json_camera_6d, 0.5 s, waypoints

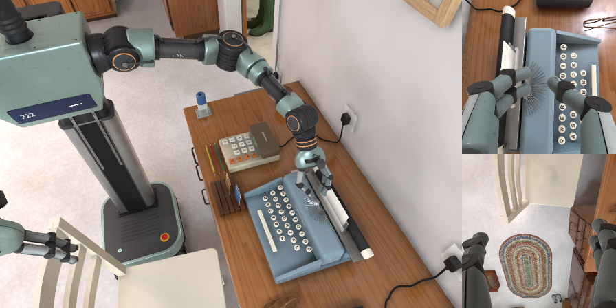R -367 201 576, 5 62 79, 96 -25 14, 126, tips 0 -75 146, 12 74 147, -12 74 147. L 263 114 971, 26 91 33, -95 31 -8, 20, tips 0 19 146, 12 -18 147, -12 -18 146. Camera 1068, -5 -62 -78
{"right": {"position": [-0.367, 0.201, 0.576], "rotation": [-0.282, -0.745, 0.604, 0.958, -0.252, 0.137], "gripper": 0.126, "thumb": [0.000, -0.075, 0.146], "index": [0.012, 0.074, 0.147], "middle": [-0.012, 0.074, 0.147]}, "left": {"position": [0.263, 0.114, 0.971], "rotation": [0.174, 0.290, -0.941, -0.949, 0.305, -0.081], "gripper": 0.020, "thumb": [0.000, 0.019, 0.146], "index": [0.012, -0.018, 0.147], "middle": [-0.012, -0.018, 0.146]}}

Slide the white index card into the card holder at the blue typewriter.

{"right": {"position": [-0.366, 0.201, 0.576], "rotation": [-0.283, -0.744, 0.605, 0.958, -0.253, 0.136], "gripper": 0.126, "thumb": [0.000, -0.075, 0.146], "index": [0.012, 0.074, 0.147], "middle": [-0.012, 0.074, 0.147]}, "left": {"position": [0.253, 0.118, 0.966], "rotation": [0.174, 0.287, -0.942, -0.950, 0.301, -0.084], "gripper": 0.020, "thumb": [0.000, 0.019, 0.146], "index": [0.012, -0.018, 0.147], "middle": [-0.012, -0.018, 0.146]}}
